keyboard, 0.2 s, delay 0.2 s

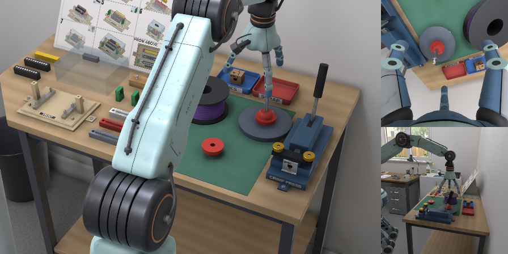R 169 864 1280, 0 100 1, -22 -1 98, 142, tips 0 -82 146, 71 41 146, -71 41 146. Base. Camera 1024, 0 63 78, 100 0 0

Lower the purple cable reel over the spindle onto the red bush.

> a45 f12 w20 q1
